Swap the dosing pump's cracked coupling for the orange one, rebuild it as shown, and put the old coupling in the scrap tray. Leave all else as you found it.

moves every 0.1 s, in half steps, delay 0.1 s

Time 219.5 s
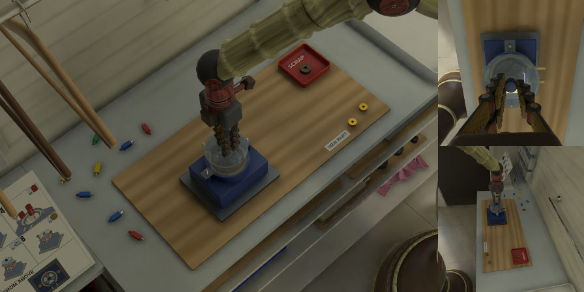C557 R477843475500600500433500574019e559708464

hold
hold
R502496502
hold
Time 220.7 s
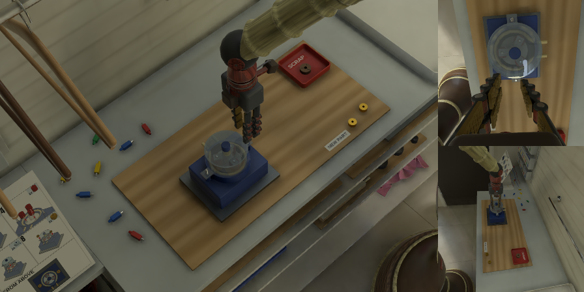C557 R492838483499600499437500578034e569698468

R592530549502510498500
R592530549502510500500
R592530551500510500500
R592534551500510498500
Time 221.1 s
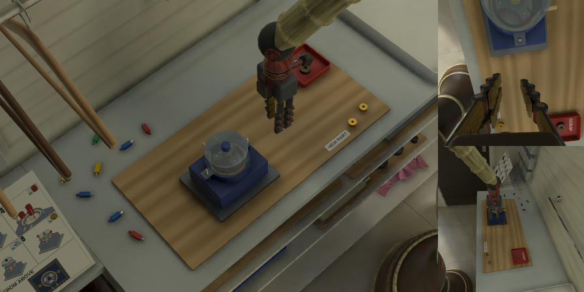C557 R511845494499600499443500582034e575695474

R590536551500508498500
R588538550502510500500
R588536550502510500500
R588536548502510500500
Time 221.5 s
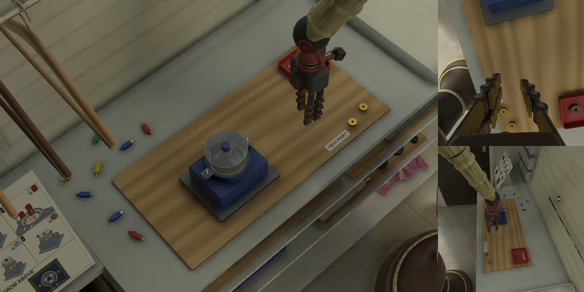C557 R530853505499600499449500586034e581695483

R590538549500510500500
R590542549500510498500
R586542550502510498500
R584542546502508500500
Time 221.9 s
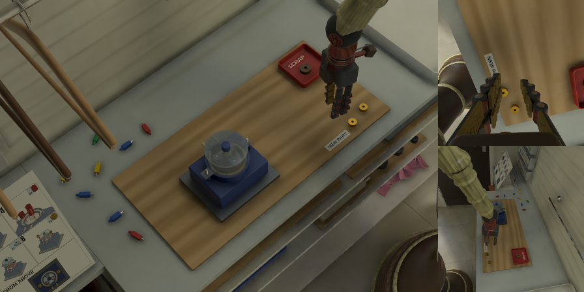C557 R548862516499600499456501590034e586698493

R577540541502508500500
R564534533502508500500
R544524524
R524512511
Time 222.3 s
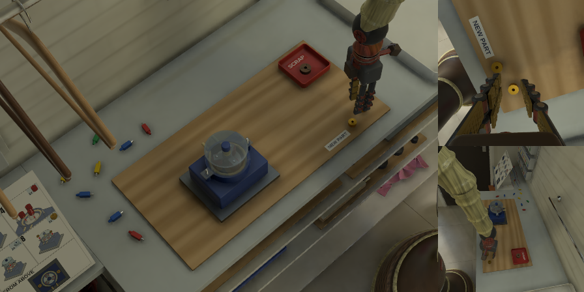C557 R564871525499600499462500592034e590703503

R508502503
R500498500
hold
R502496500500502500500
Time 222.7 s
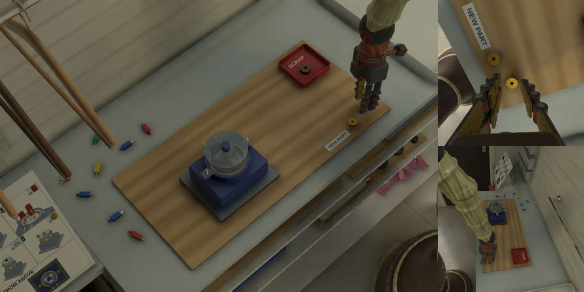C557 R567873526499600500462500592034e591705505

R502496500
R502500500500494500500
R502506500500482500500
R502512500500480500500
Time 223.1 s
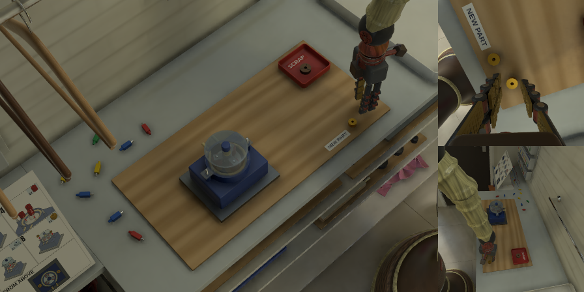C557 R567874526500600500461500592034e591705505

R502518500500484500500
R502520500500490500500
R502522500
R502516500
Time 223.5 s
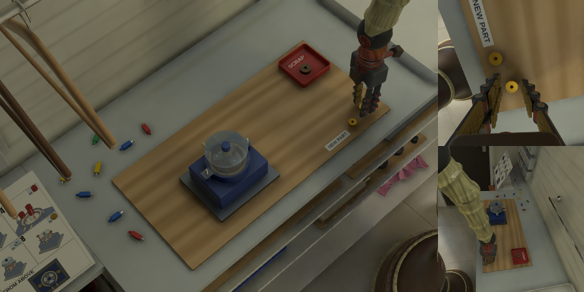C557 R567878526500600500450500587034e589708506

hold
hold
hold
R502498500500500502481
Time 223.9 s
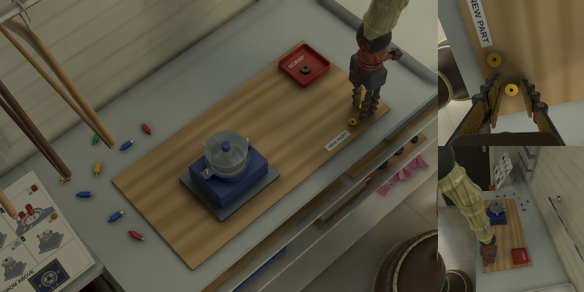C557 R567880526500600500450500587034e588710507

hold
R502498500500500500500
hold
hold
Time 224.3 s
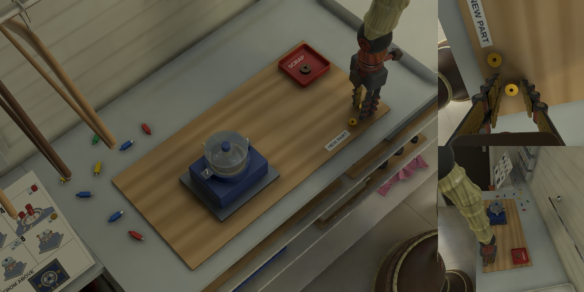C557 R567880526499600500450500587032e588711507

hold
hold
hold
R502496500500500500492
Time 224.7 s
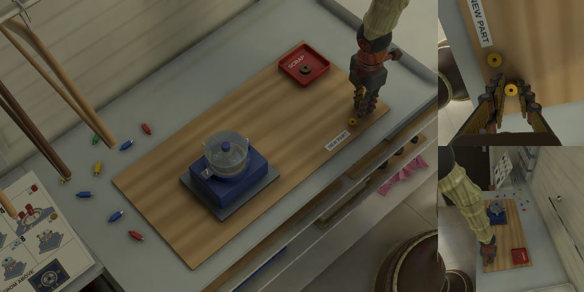C557 R567880526500600500450500587020e588711507

hold
hold
hold
hold
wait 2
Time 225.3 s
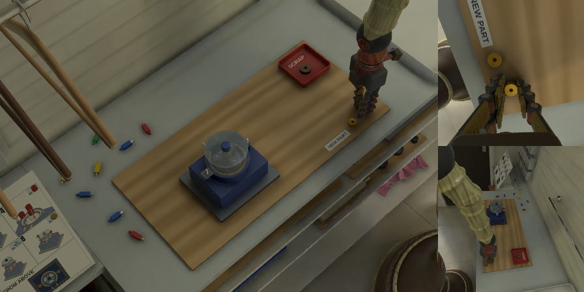C557 R567880526500600500450500587020e588711507

hold
hold
R502498500500500500504
hold
hold
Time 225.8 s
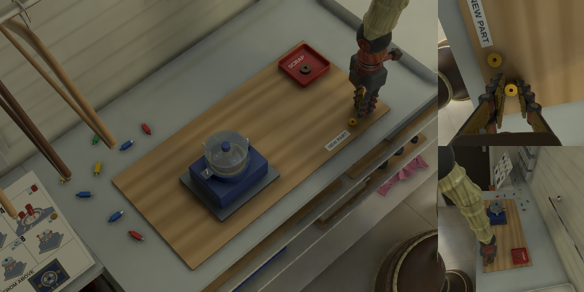C557 R567880526500600500450500587020e588711507

hold
hold
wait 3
R493474495
R480448487
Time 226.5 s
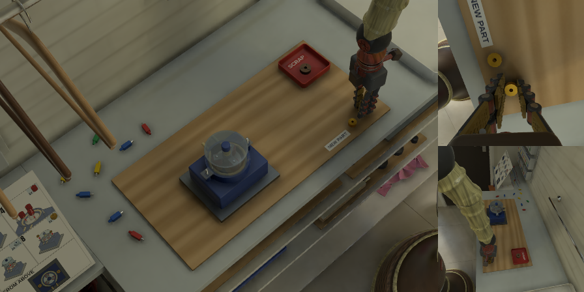C557 R567880526500600500450500587020e588711507

R458436474500502500500
R438438461
R425444455498504500500
R422448451498504500500
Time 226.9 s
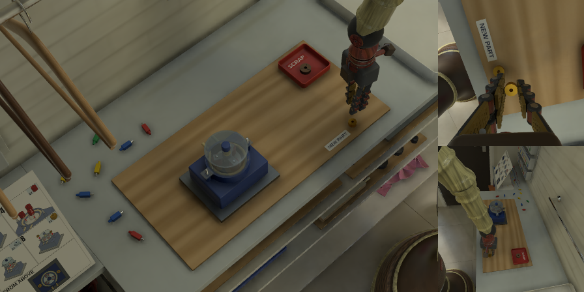C557 R558869521500600500451500587020e588702498

R422450451498504500500
R422450451
R422452451498502502500
R420454451498504502500
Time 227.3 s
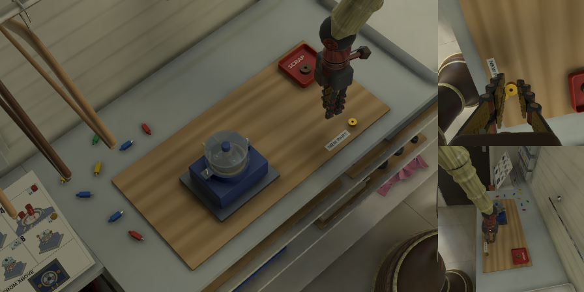C557 R541859510500600500453500588020e583696487

R420456451498504500500
R418456452
R420458449500502500500
R420458449500504502500
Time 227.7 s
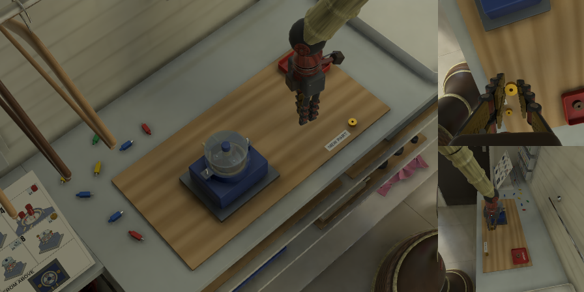C557 R523850500500600500455500589020e579694478

R420460449498504502500
R418462450
R416464450498504500500
R417468448500504500500
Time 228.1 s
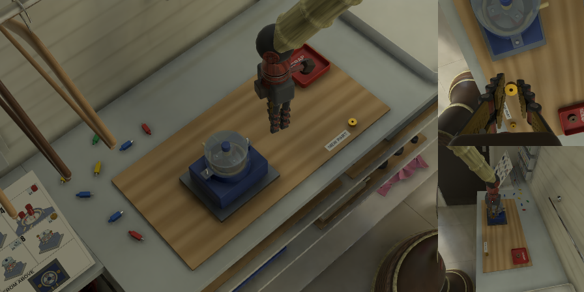C557 R505842489500600500457500590020e574694471

R417470448500504502500
R417472448
R415476448498502502500
R413482446498504502500
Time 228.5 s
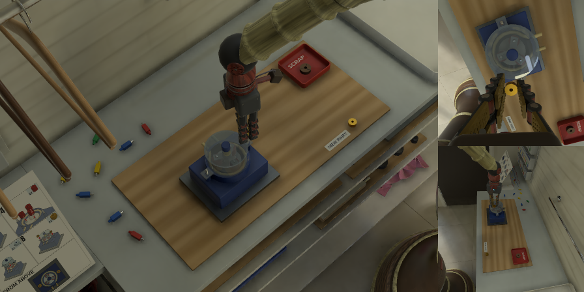C557 R487836477500600500459500591020e567699465

R415496446
R420510449500502502500
R440536460500502502500
R460556474
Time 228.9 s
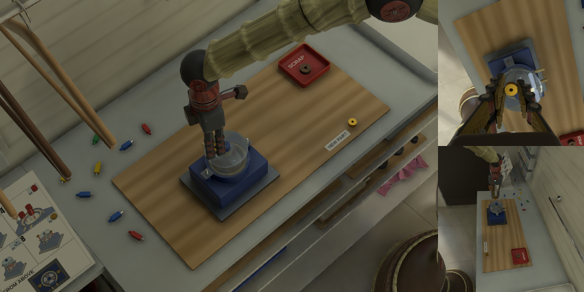C557 R468835466501600500461500592020e557709459

R484558488498502502500
R498542498
R507520503
R506504501
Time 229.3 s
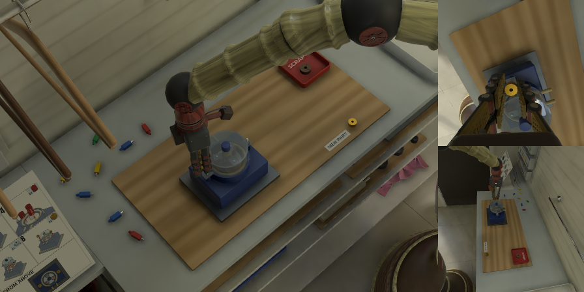C557 R462847462501600499463501593020e551719458

hold
hold
hold
R505498503
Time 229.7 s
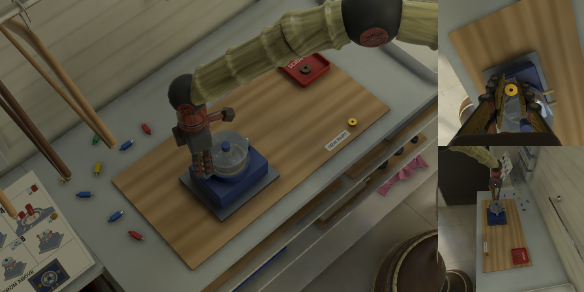C557 R462848462500600499463501593020e550720458

R505500505
R507500505
R507500503
R504502501
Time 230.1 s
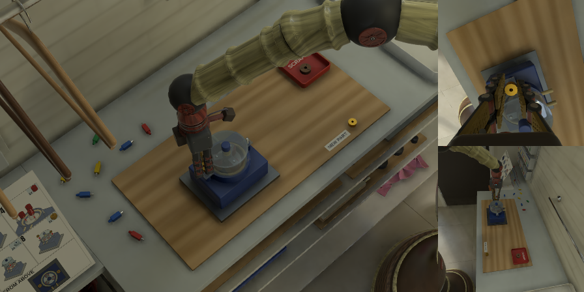C557 R463849463500600499463501593020e550720458

R502504500
R502506500
R504496499
hold
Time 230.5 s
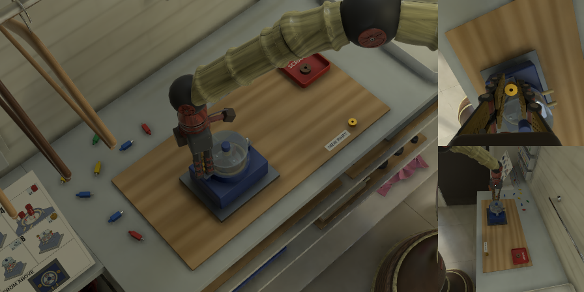C557 R463850463500600499463501593020e550721458

hold
hold
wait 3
R502492502
hold
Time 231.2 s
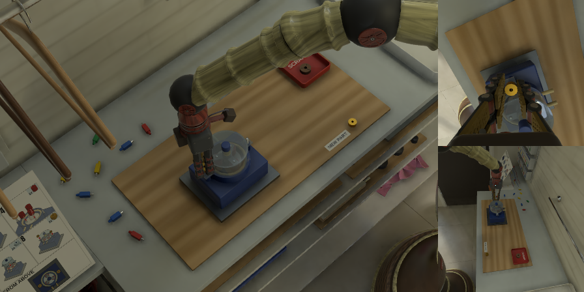C557 R463850463500600499463501593020e550720458

R502496500
R504502499
R504506499
R504510501
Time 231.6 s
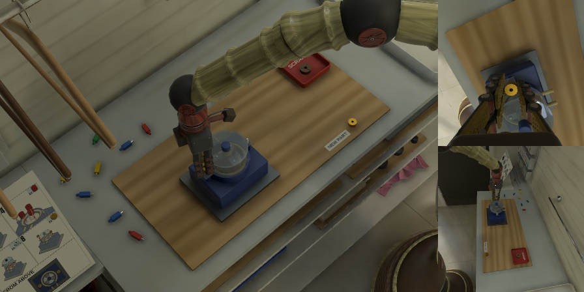C557 R463850463500600499463501593020e550720458

R502496500
hold
R504496499
R506496501
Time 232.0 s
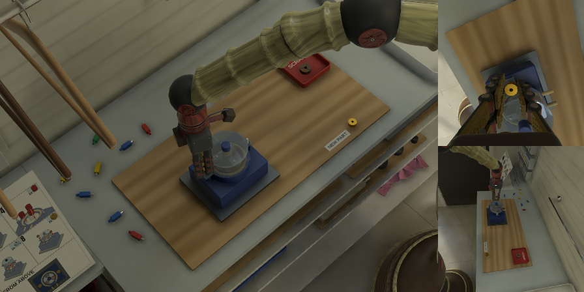C557 R462850463500600499463501593020e550721458

hold
hold
hold
R502498500
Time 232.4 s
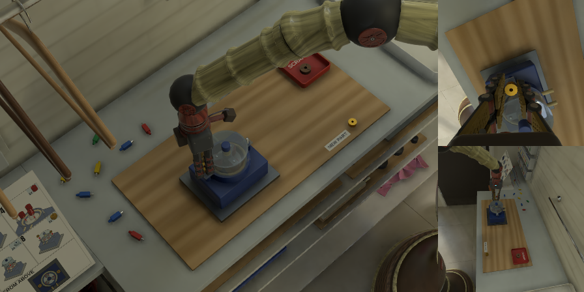C557 R463850463500600499463501593020e550720458

R502502500
hold
R504502499500500502500
hold
